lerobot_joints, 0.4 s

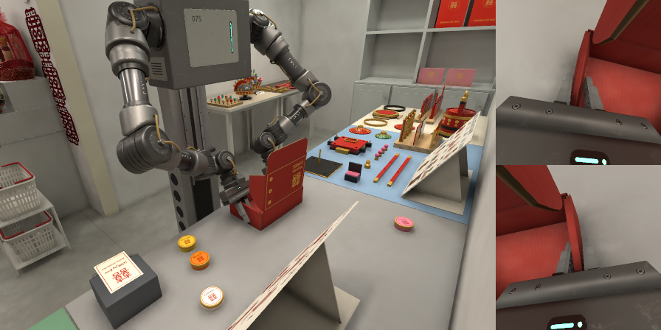R joints 42 22 -121 101 25 -77 94, 372 -105 23, 57 2 -82, 2 -100 0, 16. L joints 45 20 -126 103 28 -81 96, 369 113 31, 59 2 -81, 1 -100 -1, 21. Torso joints 931. Base. Camera 918 -626 577, -65 63 -43, 71 71 -4
{"right_j1.pos": 41.8, "right_j2.pos": 21.7, "right_j3.pos": -121.1, "right_j4.pos": 101.0, "right_j5.pos": 24.5, "right_j6.pos": -76.9, "right_j7.pos": 93.9, "right_grip.pos": 14, "left_j1.pos": 44.5, "left_j2.pos": 20.5, "left_j3.pos": -126.0, "left_j4.pos": 102.7, "left_j5.pos": 27.6, "left_j6.pos": -80.9, "left_j7.pos": 96.4, "left_grip.pos": 19, "t1.pos": 931.3, "forward.pos": 0.0, "left.pos": 0.0, "turn_left.pos": 0.0}

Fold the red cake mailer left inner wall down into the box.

{"right_j1.pos": 43.0, "right_j2.pos": 19.9, "right_j3.pos": -125.0, "right_j4.pos": 98.9, "right_j5.pos": 27.2, "right_j6.pos": -76.5, "right_j7.pos": 95.1, "right_grip.pos": 14, "left_j1.pos": 43.7, "left_j2.pos": 22.0, "left_j3.pos": -125.4, "left_j4.pos": 101.4, "left_j5.pos": 27.0, "left_j6.pos": -77.4, "left_j7.pos": 96.2, "left_grip.pos": 13, "t1.pos": 930.2, "forward.pos": 0.0, "left.pos": 0.0, "turn_left.pos": 0.0}
